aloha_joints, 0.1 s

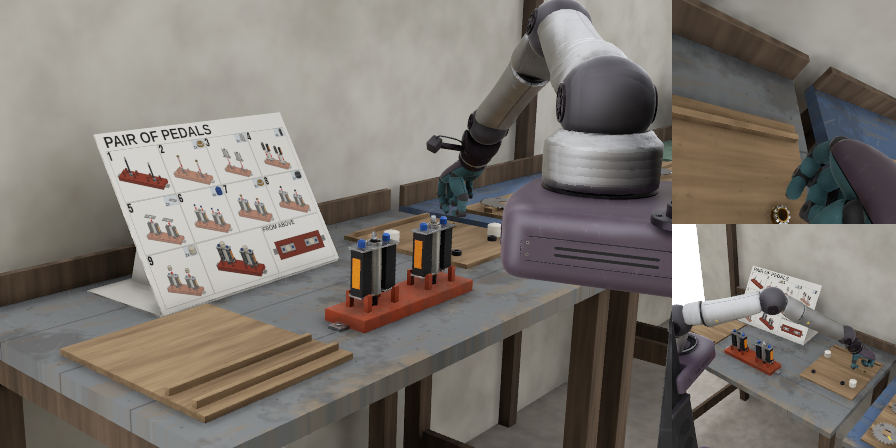R joints 69 77 16 47 -6 22 -18, 436 -636 834, 0 1 -100, 67 -74 -1, 16, tips 17 25 106, 17 69 107, 6 44 74, -10 41 66, -21 39 59. Torso joints 736. Base. Camera -82 1117 1261, 40 -89 -24, -91 -41 1
[1.213, 1.342, 0.285, 0.826, -0.103, 0.384, -0.315, 0.17, 0.017, 0.025, 0.106, 0.017, 0.069, 0.107, 0.006, 0.044, 0.074, -0.010, 0.041, 0.066, -0.021, 0.039, 0.059, 0.736, 0.000, 0.000, 0.000]

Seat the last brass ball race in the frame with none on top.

[1.203, 1.408, 0.290, 0.702, -0.102, 0.435, -0.328, 0.17, 0.017, 0.025, 0.105, 0.017, 0.069, 0.107, 0.006, 0.044, 0.074, -0.010, 0.041, 0.066, -0.021, 0.039, 0.059, 0.736, 0.000, 0.000, 0.000]
